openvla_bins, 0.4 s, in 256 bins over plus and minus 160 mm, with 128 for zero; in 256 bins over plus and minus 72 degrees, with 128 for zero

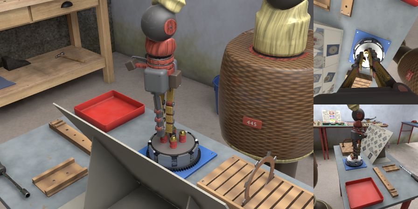R 16 60 964, 4 87 49, 41 -46 79, 16. Camera 620, -3 -87 -49

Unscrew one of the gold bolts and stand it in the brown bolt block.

128 123 126 132 199 168 31
